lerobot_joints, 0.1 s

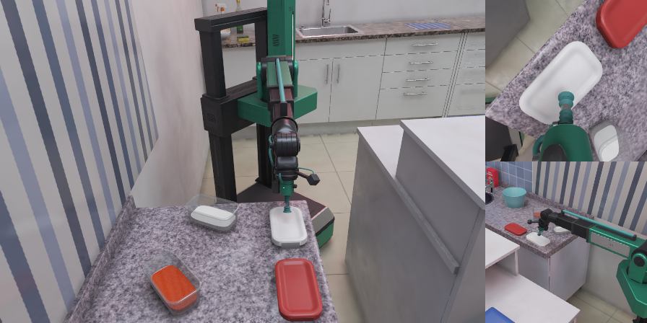R joints 47 87 92 107 0 -66 118, 555 -551 56, 24 -27 -93, 21 -93 32, 0. Torso joints 532. Camera 1052 -1168 673, -64 59 -49, 70 71 -6
{"j1.pos": 47.4, "j2.pos": 86.9, "j3.pos": 92.0, "j4.pos": 107.5, "j5.pos": -0.3, "j6.pos": -66.1, "j7.pos": 118.3, "grip.pos": 0, "t1.pos": 532.3}

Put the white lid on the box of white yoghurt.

{"j1.pos": 47.6, "j2.pos": 86.6, "j3.pos": 108.7, "j4.pos": 124.2, "j5.pos": 0.2, "j6.pos": -74.8, "j7.pos": 118.1, "grip.pos": 0, "t1.pos": 532.3}
